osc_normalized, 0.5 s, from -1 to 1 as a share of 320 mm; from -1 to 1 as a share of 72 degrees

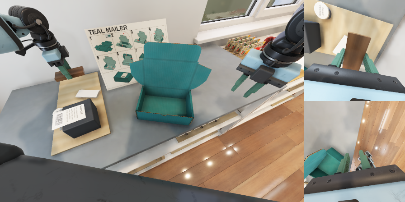R 508 -252 184, 8 0 -100, -55 -83 -5, 30. L 568 465 131, 1 0 -100, 83 56 1, 54. Base. Head 9 52. Camera 205 12 453, 61 9 -78, 15 -99 0

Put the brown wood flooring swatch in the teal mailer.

[0.000, 0.000, 0.000, 0.000, 0.000, 0.000, 0.45, -0.125, -0.401, 0.007, 0.002, -0.004, -0.156, 0.20, 0.000, 0.000, 0.000, 0.000, 0.000]
